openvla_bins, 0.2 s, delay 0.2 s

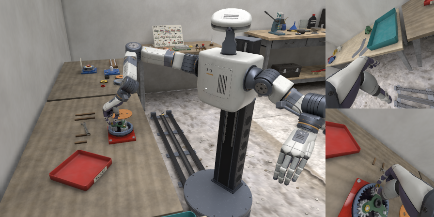R -264 71 1266, 1 90 43, -100 4 -7, 2, tips 16 35 124, 16 58 125, 7 45 63, -10 43 56, -22 42 51. L 395 193 784, 1 90 43, 72 -31 62, 96, tips 15 12 123, 21 -106 124, 4 -106 125, -13 -107 122, -28 -104 102. Base. Camera 705, -1 -90 -44

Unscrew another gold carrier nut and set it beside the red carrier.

128 132 121 130 192 159 1 128 128 128 128 128 128 128 128 128 128 128 128 128 128 128 128 128 128 128 128 128 255 128 128 128 128 128 128 128 128 128 128 128 128 128 128 128 128 128 128
